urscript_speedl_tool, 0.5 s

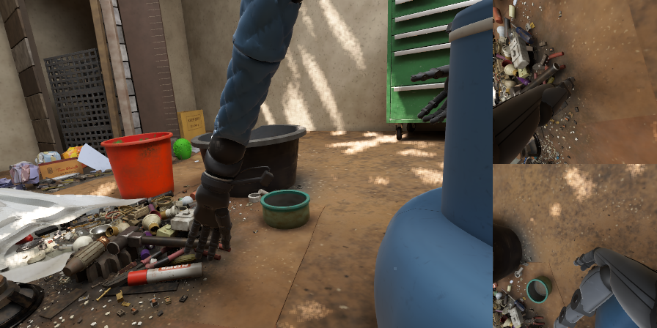R 455 54 763, -91 41 4, 40 87 27, 96, tips 17 -13 122, 29 106 123, 6 107 125, -18 107 121. L -112 296 489, -28 70 -66, 26 -60 -75, 27, tips 58 -103 74, 33 -140 101, 6 -153 101, -22 -144 97. Camera 398, -2 24 97, 99 10 0

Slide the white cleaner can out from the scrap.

speedl(in_tool([0.000, 0.000, 0.000, 0.00, 0.00, 0.00]), a=5) # right
rq_move(0) # right
set_thumb([0.000, 0.000, 0.000]) # right
set_index([0.000, 0.000, 0.000]) # right
set_middle([0.000, 0.000, 0.000]) # right
set_ring([0.000, 0.000, 0.000]) # right
speedl(in_tool([0.079, -0.004, -0.042, 0.03, 1.11, -0.83]), a=5) # left
rq_move(184) # left
set_thumb([0.000, 0.000, 0.000]) # left
set_index([0.000, 0.000, 0.000]) # left
set_middle([0.000, 0.000, 0.000]) # left
set_ring([0.000, 0.000, 0.000]) # left
